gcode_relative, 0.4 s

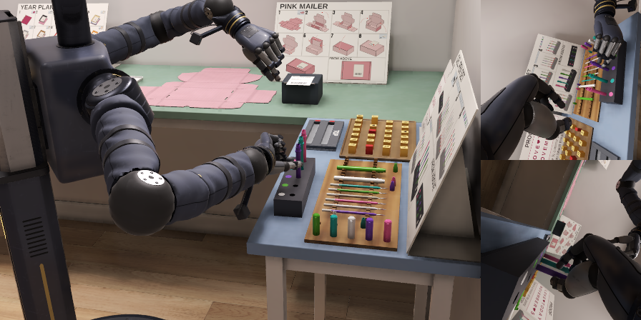R 430 -264 82, 94 8 -32, -8 100 2, 6, tips 15 32 125, 16 62 126, 7 44 70, -10 41 62, -21 39 57. L 491 -79 227, 43 -22 -87, 3 97 -23, 9, tips 15 -30 124, 15 -63 125, 6 -44 74, -10 -40 66, -21 -39 60. Base. Camera -205 -1308 615, 40 83 -39, 89 -45 -5

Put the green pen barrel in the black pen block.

T1 G91 G1 X-15.1 Y-5.8 Z23.6 A-0.3 B3.9 C-2.4 S6.0
T1 M100 (middle) -0.5 -0.4 2.4
T1 M100 (ring) 0.1 -0.2 2.7
T1 M100 (little) -0.4 -0.1 1.3
